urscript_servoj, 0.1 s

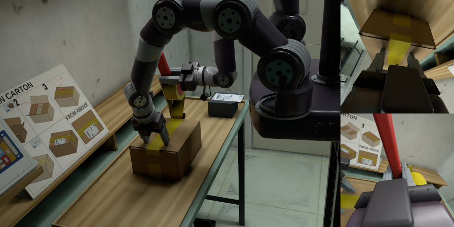R joints -23 3 82 97 31 -89 -26, 460 -142 311, 99 -13 -5, -10 -89 45, 27. L joints -12 45 31 79 51 33 51, 461 12 140, -4 -42 -91, 100 -10 0, 62. Torso joints 794. Base. Camera 68 1061 740, 28 -87 -41, -96 -26 -9
servoj([-0.4065, 0.0552, 1.4315, 1.6922, 0.5385, -1.5557, -0.4474]) # right
rq_move(183) # right
servoj([-0.2009, 0.7867, 0.5368, 1.3865, 0.8842, 0.5726, 0.8872]) # left
rq_move(86) # left
set_torso([0.794])
set_base([0.000, 0.000, 0.0000])

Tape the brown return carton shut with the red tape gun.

servoj([-0.5853, 0.1553, 1.3848, 1.5943, 0.7143, -1.5199, -0.5881]) # right
rq_move(211) # right
servoj([-0.2014, 0.8027, 0.5344, 1.3750, 0.8815, 0.5773, 0.8877]) # left
rq_move(84) # left
set_base([0.000, 0.000, -0.0001])
